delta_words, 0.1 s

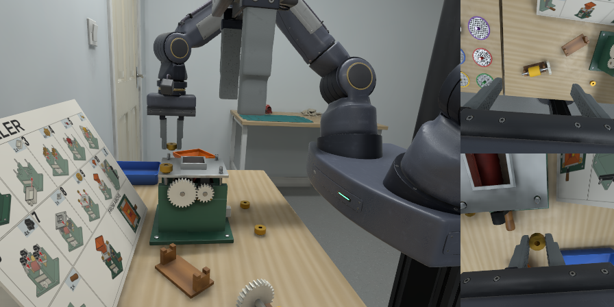R -133 184 714, 0 100 0, -99 0 -16, 25. L 9 20 289, 0 100 0, -15 0 99, 110. Base. Camera 345, 2 27 96, 100 -6 0

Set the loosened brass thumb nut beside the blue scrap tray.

R left 1 down 20 away 18 cw 9 close 13 L right 0 B500500500
